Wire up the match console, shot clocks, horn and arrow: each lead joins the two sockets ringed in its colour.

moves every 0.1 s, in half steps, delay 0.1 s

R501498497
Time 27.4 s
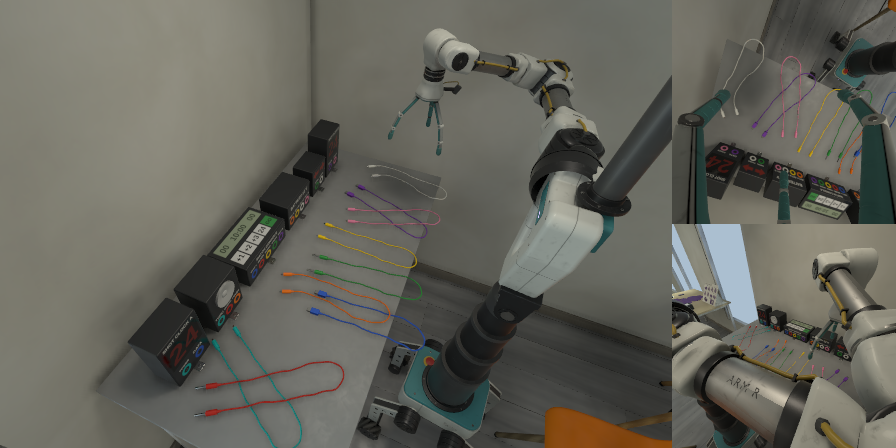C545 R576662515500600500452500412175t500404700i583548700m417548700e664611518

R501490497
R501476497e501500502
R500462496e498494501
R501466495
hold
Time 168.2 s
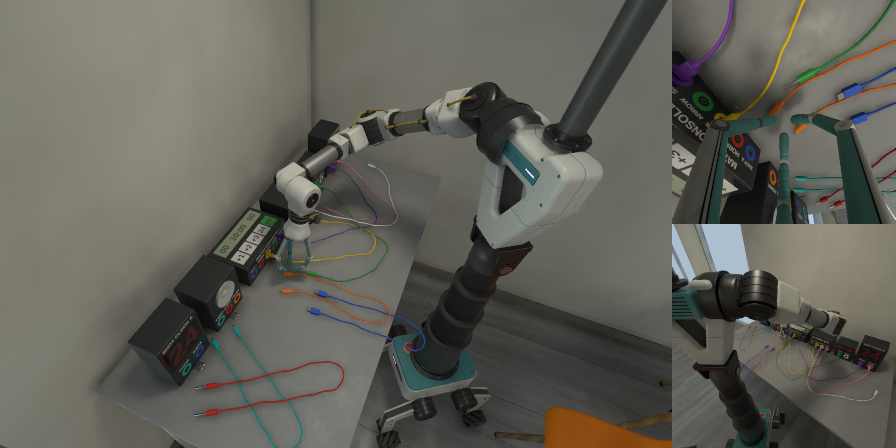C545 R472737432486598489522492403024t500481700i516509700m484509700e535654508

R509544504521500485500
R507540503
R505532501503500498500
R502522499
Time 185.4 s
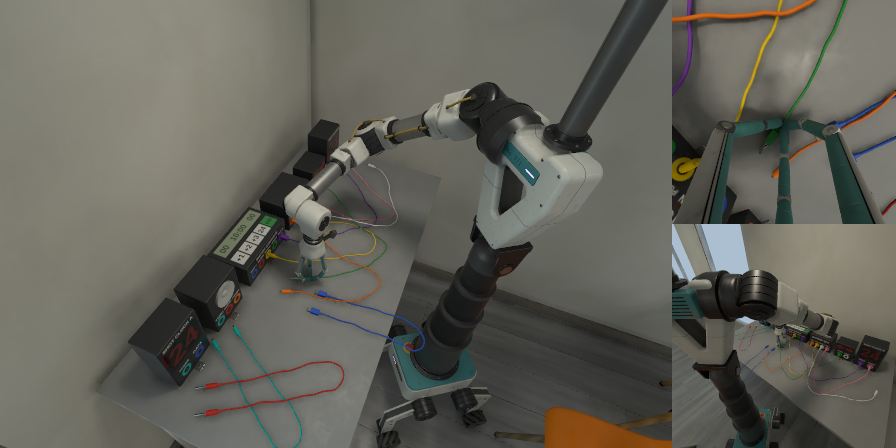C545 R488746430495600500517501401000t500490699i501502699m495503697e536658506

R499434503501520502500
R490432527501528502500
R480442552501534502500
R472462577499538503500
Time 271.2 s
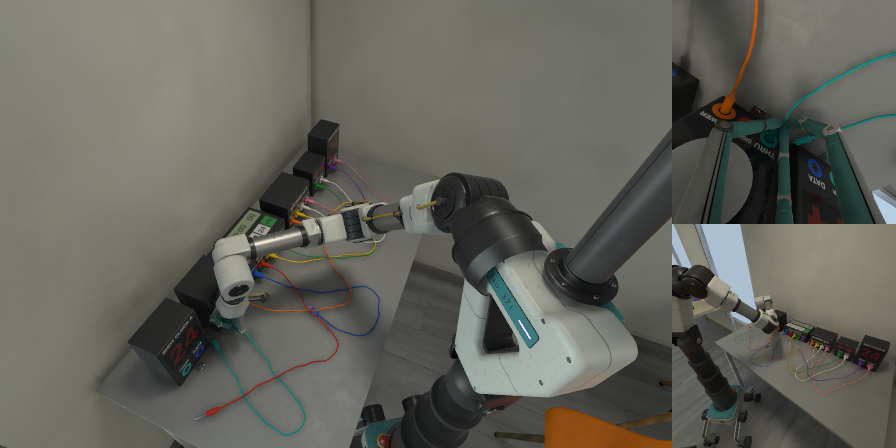C545 R433741381479597509471502404000t500490698i502501699m497502696e523673424

R508498498t500522492i470483483m523487489
Rt500515494i480488488m515491493
Rt500502499i499499497m501500500
Rt500494501i512507500m490506503
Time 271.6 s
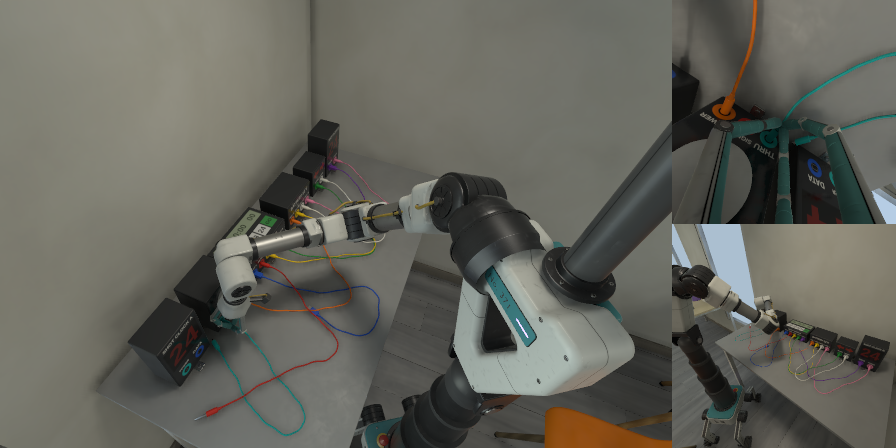C545 R433741381478597509471502404000t500489698i502502699m495502696e524673425

Rt500492502i515508501m489507503
R505496497t500492502i515507502
Rt500497501i506503501
Rt500501500i501500500
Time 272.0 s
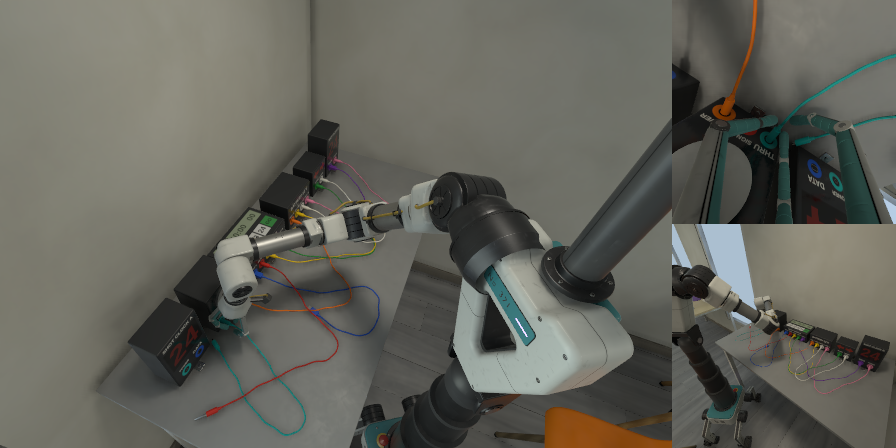C545 R434741381478597509471502404026t500480700i517510699m484509699e524673425

Rt500501500i498499500
hold
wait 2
R506478494
R508460486500496500500
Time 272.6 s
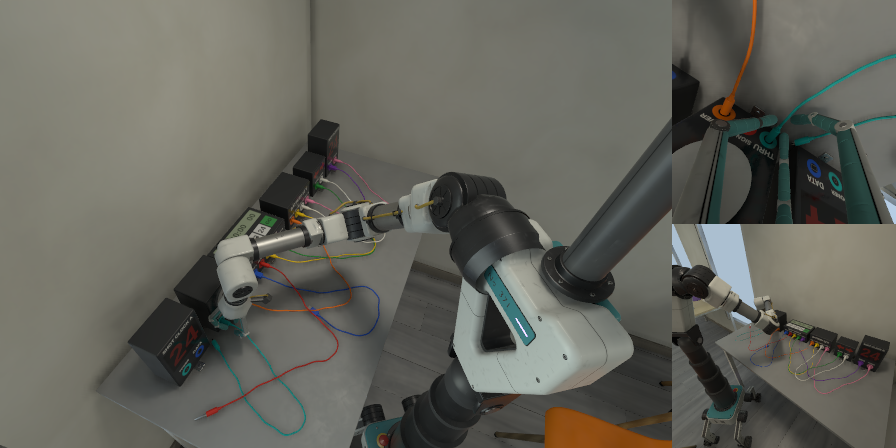C545 R434740381478597509471502404024t500481700i516509700m484509699e524673425

R507450465497486499500
R507454445496472498500
R505460430495462499500
R500464423495460499500
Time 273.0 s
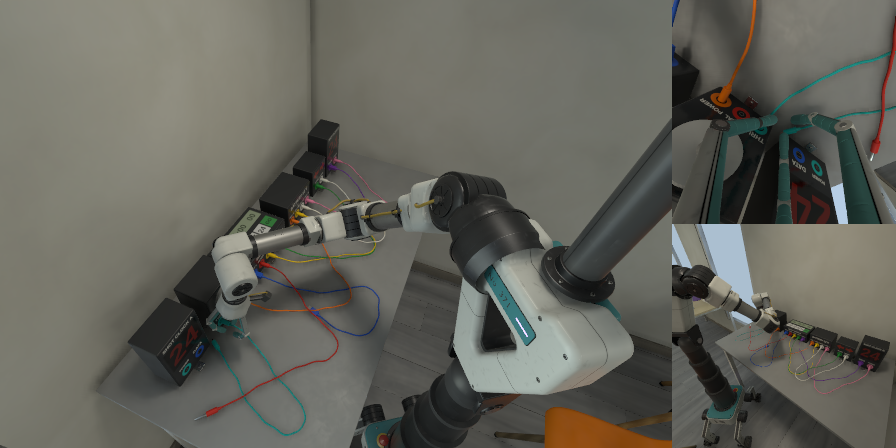C545 R435732372477597504485501401024t500481700i516509700m484509699e521672424

R499472421492458498500
R498480419492460498500
R500492418492458498500
R499502417495460499500
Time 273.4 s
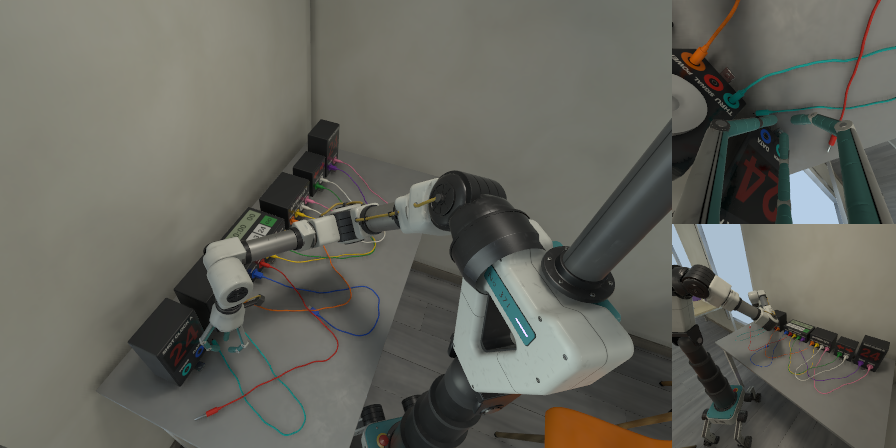C545 R434729357479598494510496401024t500481700i516509700m484509699e516672420

R498506415495458499500
R498508415495460499500
R498508415492460498500
R500510414492460498500
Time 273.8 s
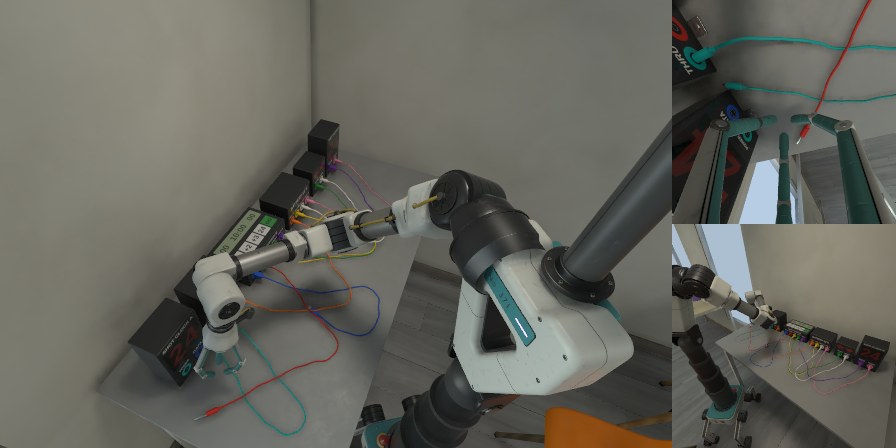C545 R434731342483598486535492407024t500481700i516509700m484509699e511673412

R499510417493460500500
R500510418493460500500
R499508433495468499500
R500504449496476500500
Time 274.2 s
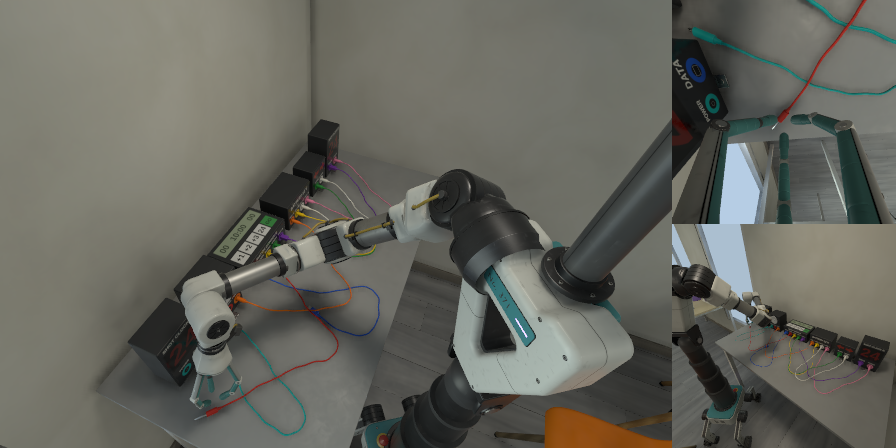C545 R434733327489597478556488418024t500481700i516509700m484509699e506673404

R500502469497486499500
hold
hold
hold
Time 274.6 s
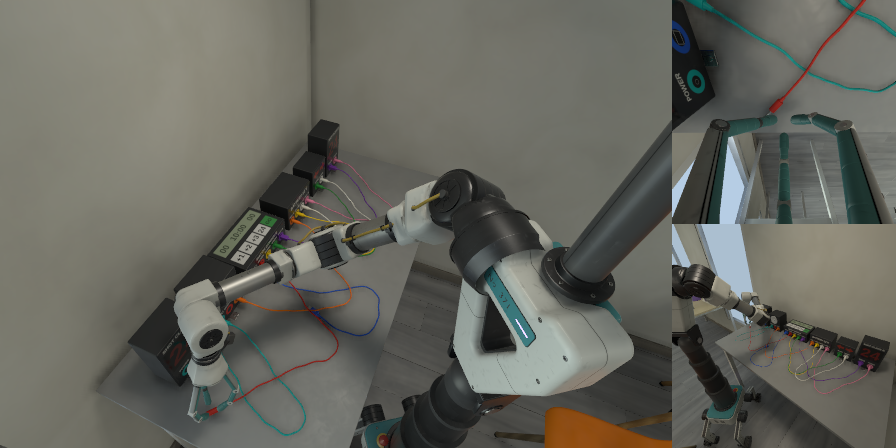C545 R434734323490597476561487422024t500481700i516509700m484509699e505673402

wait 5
R505512501511500498500
R508526505523502496500
R509540507531504493500
R507544508533504492500
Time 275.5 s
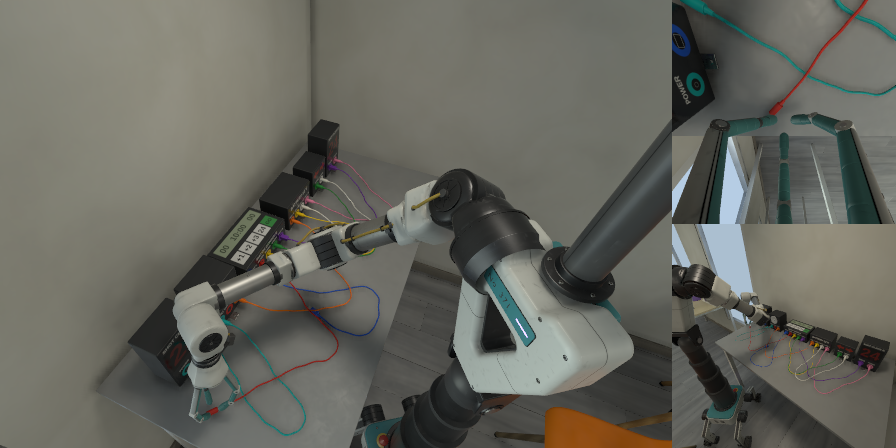C545 R434737324492598484561492421024t500481700i516509700m484509699e502673398

R506544506525502495500e486502462
R505540504e498506473
R504534502
R503524501
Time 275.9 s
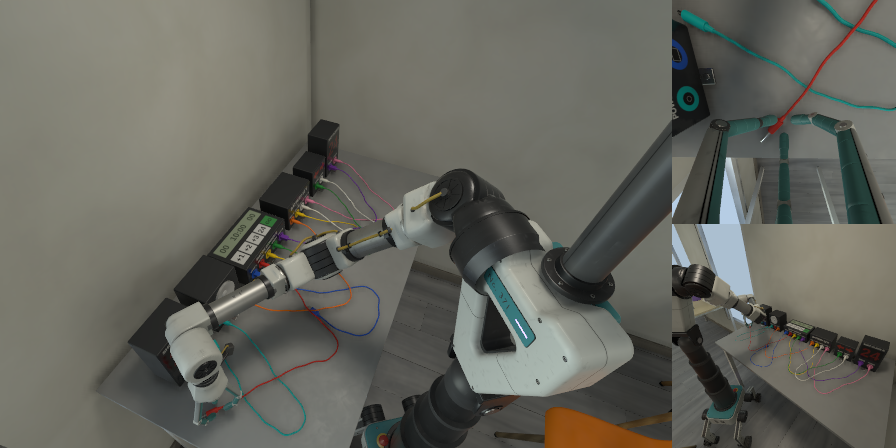C545 R435745326495600497559501420024t500481700i516509700m484509699e501673393

R502512499
hold
hold
Rt500504500i498498500m502499500
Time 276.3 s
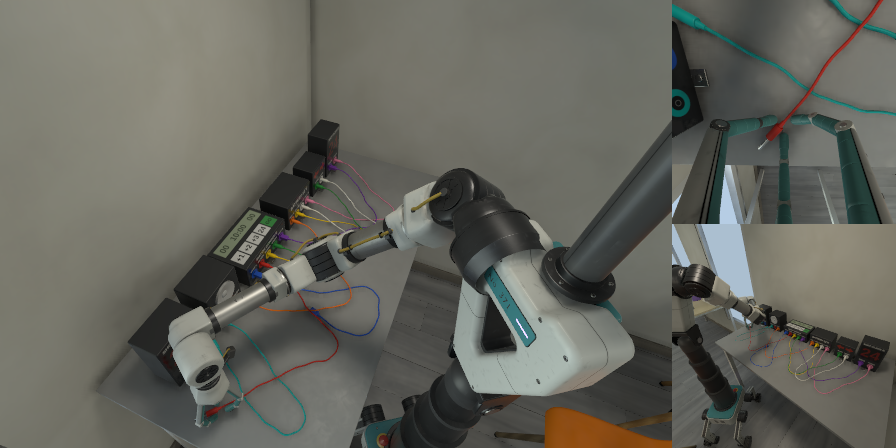C545 R435748326495600497559501419024t500481700i516509700m484509699e501674393

R502498499t500506500i496497500m504498500
Rt500506500i496497500m504498500
Rt500506500i495498500m504498500
Rt500501500i495498500m500499500
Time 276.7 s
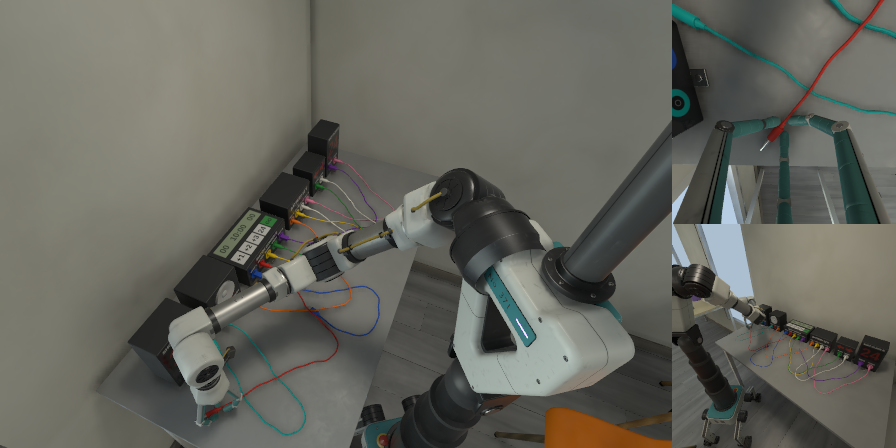C545 R435748326495600497559501420014t500488700i512507700m487508700e501674393

Ri495497500
Rt500500499i495497500
Ri495497500
Ri495496500
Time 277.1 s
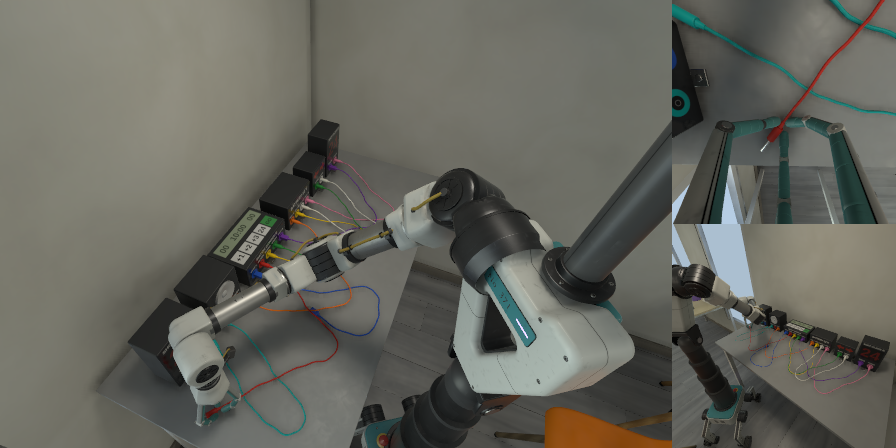C545 R435748326495600497559501420011t500487700i507504700m486508700e501674393

Ri494496499
R502500499i494496499
Rt500504499i495496498m504498499
Rt500509497i489493494m511494496
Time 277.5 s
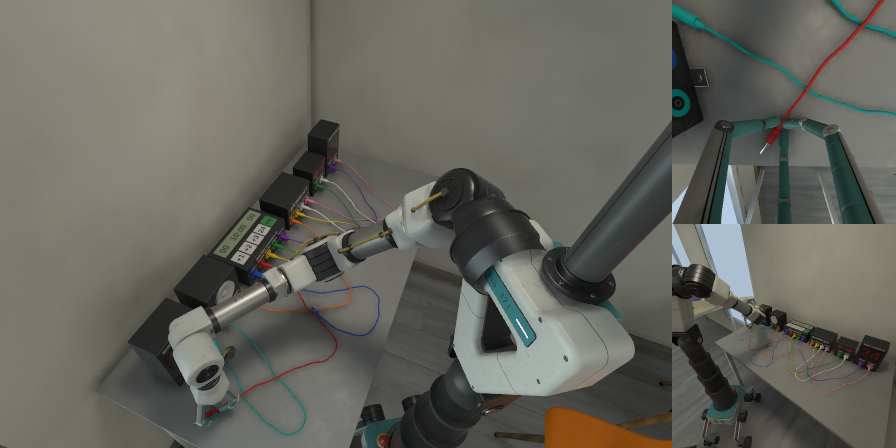C545 R435748327495600497559501419008t500487700i503502700m487507699e501674393

Rt500515495i483489491m517490493
Rt500516494i481488490m516490493
Rt500512496i485490493m509494496
hold
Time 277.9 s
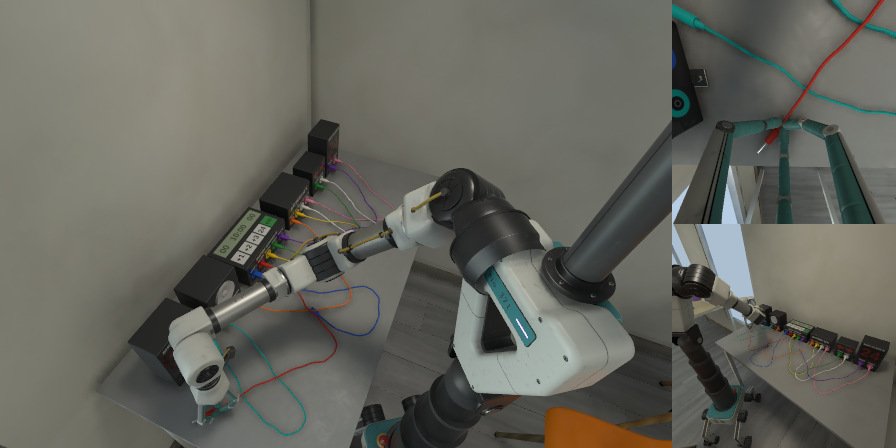C545 R435748327495600497559501419001t500489699i502502700m495503697e502674393

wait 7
R502500499
hold
hold
R503486501502502499500t500519493i476485487m518490492
R503472501502504499500t500529487i465478478m529483484
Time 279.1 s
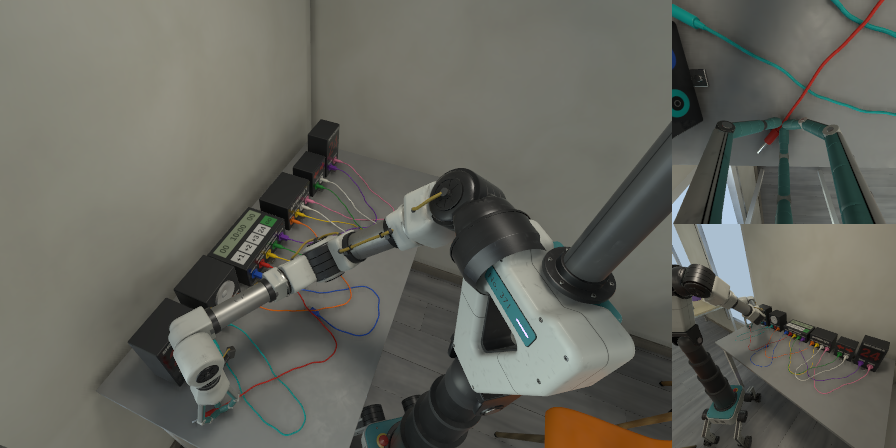C545 R435748327495600497559501419001t500489699i502502700m494503697e501674393

R503444501501512502500
R507428508499522503500t500522490i471482483m521488489e487480524
R519428535499530503500t500522491e495476554
R534442568500536500500
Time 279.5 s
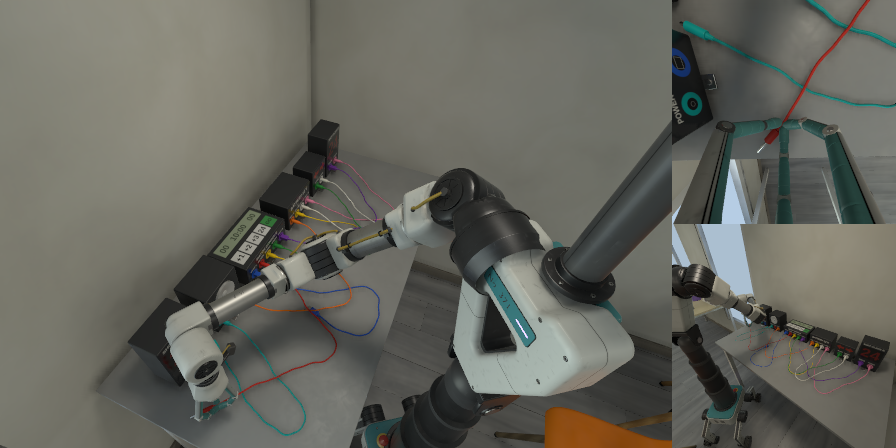C545 R435740327494600498554502416000t500490699i502502699m496502696e500672394

R545462594500536500500
R550474603500536500500t500524490i469481482m523487489
R552480606500536500500t500523491i471483484m521488490
R551482609500536500500
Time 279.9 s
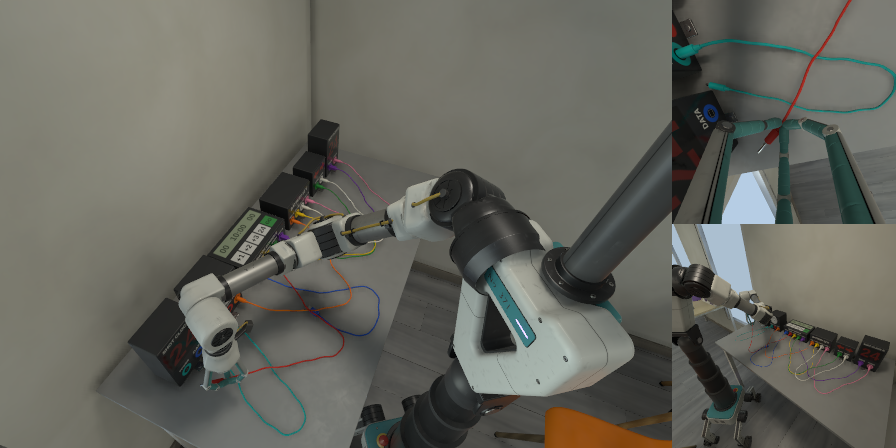C545 R443732344493600499531502405000t500490699i502502699m496502696e508670414

R551482609500534500500
R550484607500534500500
R550484607500534500500
R546486605501536502500
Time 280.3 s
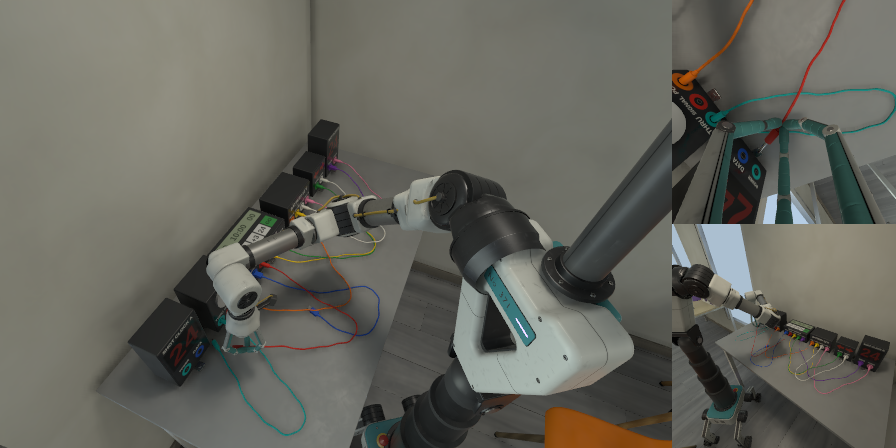C545 R452729364492600500510501400000t500490699i502502700m496503696e520665431

R529500599501538502500
R507520586501538502500
R478544564500536500500
R459556541500532500500
